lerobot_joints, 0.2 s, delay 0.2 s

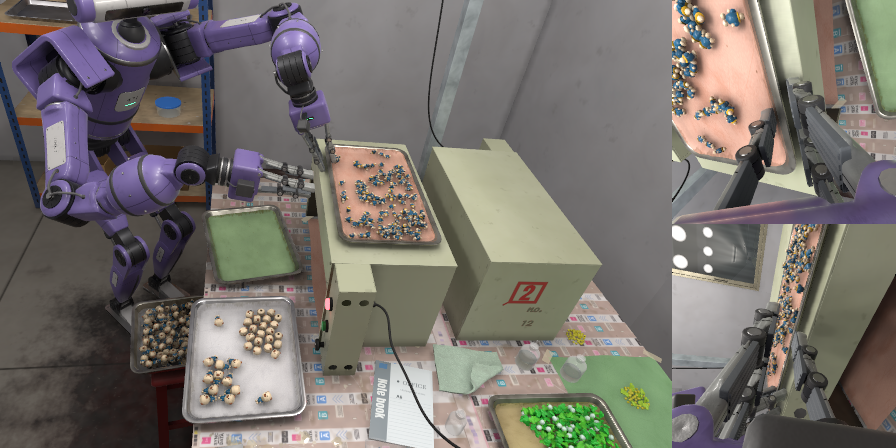R joints 74 48 -14 96 -116 39 -96, 809 -61 320, 74 66 -15, -11 -10 -99, 22. L joints 141 53 -95 77 -91 90 4, 744 112 301, 30 27 -91, -68 -61 -41, 20. Torso joints 339. Camera 1351 -812 941, -40 68 -61, 80 59 13
{"right_j1.pos": 74.5, "right_j2.pos": 47.8, "right_j3.pos": -14.2, "right_j4.pos": 95.5, "right_j5.pos": -115.7, "right_j6.pos": 39.3, "right_j7.pos": -95.9, "right_grip.pos": 17, "left_j1.pos": 141.3, "left_j2.pos": 52.5, "left_j3.pos": -95.2, "left_j4.pos": 76.9, "left_j5.pos": -90.7, "left_j6.pos": 89.9, "left_j7.pos": 4.4, "left_grip.pos": 15, "t1.pos": 338.6}

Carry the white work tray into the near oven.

{"right_j1.pos": 73.3, "right_j2.pos": 48.9, "right_j3.pos": -13.4, "right_j4.pos": 97.1, "right_j5.pos": -115.1, "right_j6.pos": 39.5, "right_j7.pos": -95.6, "right_grip.pos": 17, "left_j1.pos": 142.7, "left_j2.pos": 52.5, "left_j3.pos": -94.6, "left_j4.pos": 77.8, "left_j5.pos": -90.0, "left_j6.pos": 91.5, "left_j7.pos": 5.3, "left_grip.pos": 15, "t1.pos": 338.6}
